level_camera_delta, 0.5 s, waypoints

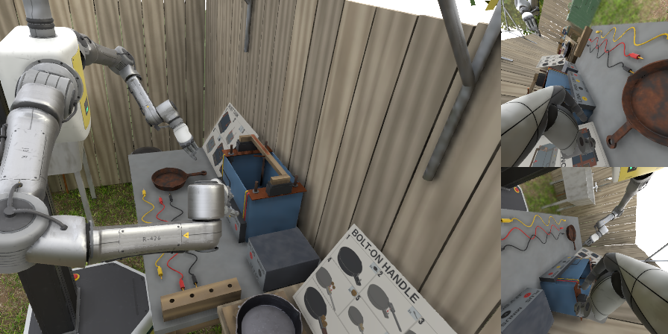R -3 578 715, 58 71 39, -53 -3 85, 15, tips 15 29 134, 16 72 135, 7 47 80, -11 43 71. L -199 776 1333, 45 87 20, -41 1 91, 21, tips 14 -25 134, 16 -76 135, 7 -47 80, -11 -43 71. Base. Camera 918, 5 52 85, 100 -9 0

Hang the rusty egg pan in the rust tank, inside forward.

R500500500500500500499t500499500i500500500m500500499r500500500 L512584510501506499500t500500501i500500500m501500500r500500499 B500500500
